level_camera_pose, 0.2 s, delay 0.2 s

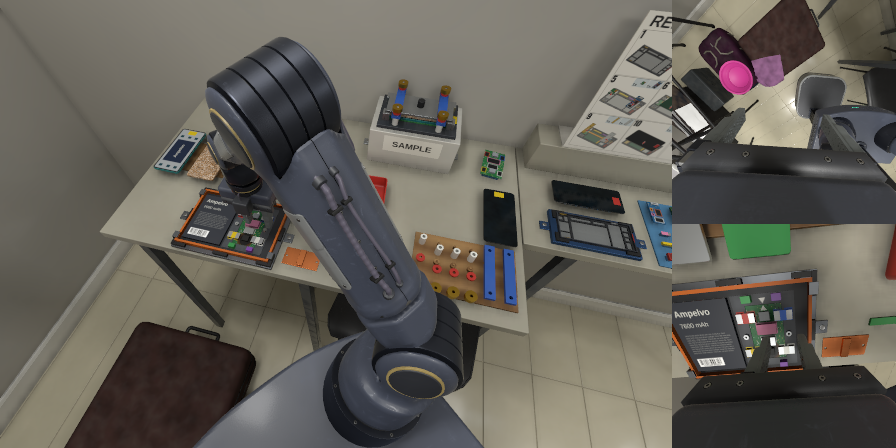R -176 619 435, 0 100 0, 97 0 -25, 38. L -507 310 -65, 0 100 0, 81 0 59, 110. Base. Head -36 56. Camera 674, 0 83 56, 100 0 0
R456655359500600500597500475038 L373577234500600500581500559110 B500500500 E500500

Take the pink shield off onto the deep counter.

R450659363500600500597500475038
